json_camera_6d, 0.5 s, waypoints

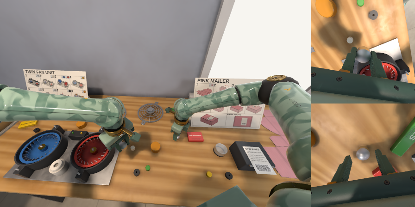R 123 173 623, 0 74 67, 55 -56 62, 54. L -135 175 463, 0 73 68, -66 51 -55, 30. Base. Camera 1383, 0 -74 -67
{"right": {"position": [0.123, 0.173, 0.623], "rotation": [-0.836, -0.369, 0.405, 0.548, -0.563, 0.619], "gripper": 0.054}, "left": {"position": [-0.135, 0.175, 0.463], "rotation": [0.750, 0.448, -0.487, -0.662, 0.509, -0.550], "gripper": 0.030}, "base": [0.000, 0.000, 0.000]}

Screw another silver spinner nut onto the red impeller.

{"right": {"position": [0.123, 0.190, 0.639], "rotation": [-0.838, -0.370, 0.402, 0.546, -0.564, 0.619], "gripper": 0.054}, "left": {"position": [-0.135, 0.175, 0.463], "rotation": [0.750, 0.448, -0.487, -0.662, 0.509, -0.550], "gripper": 0.000}, "base": [0.000, 0.000, 0.000]}
